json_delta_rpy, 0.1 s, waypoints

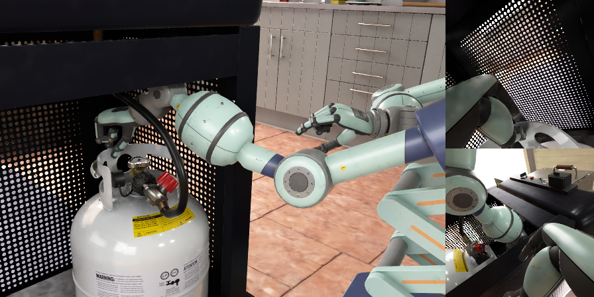R 405 110 635, 76 30 -57, 29 62 72, 36, tips 15 12 124, 15 81 125, 6 44 74, -10 40 66. L 788 329 590, 32 -2 -95, -91 -27 -30, 0, tips 9 -37 124, 18 -47 122, 6 -45 62, -11 -43 56. Camera 67 973 922, 52 -79 -32, -83 -55 3

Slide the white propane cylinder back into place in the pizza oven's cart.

{"right": {"position": {"x": 0.7, "y": 0.3, "z": -0.7}, "rotation": {"roll": 0.0, "pitch": 0.1, "yaw": 0.0}, "thumb": {"thumb_x": -0.2, "thumb_y": -0.3, "thumb_z": 0.0}, "index": {"index_x": 0.9, "index_y": -0.4, "index_z": 0.0}, "middle": {"middle_x": 0.0, "middle_y": 0.2, "middle_z": -0.1}, "ring": {"ring_x": 0.0, "ring_y": -0.1, "ring_z": -0.8}}, "left": {"position": {"x": 11.8, "y": -3.0, "z": -2.3}, "rotation": {"roll": -0.3, "pitch": -0.7, "yaw": -0.5}, "thumb": {"thumb_x": 10.5, "thumb_y": -37.9, "thumb_z": -19.3}, "index": {"index_x": 4.8, "index_y": 23.9, "index_z": -15.9}, "middle": {"middle_x": 0.0, "middle_y": 0.5, "middle_z": 0.1}, "ring": {"ring_x": 0.0, "ring_y": -0.1, "ring_z": 0.0}}}
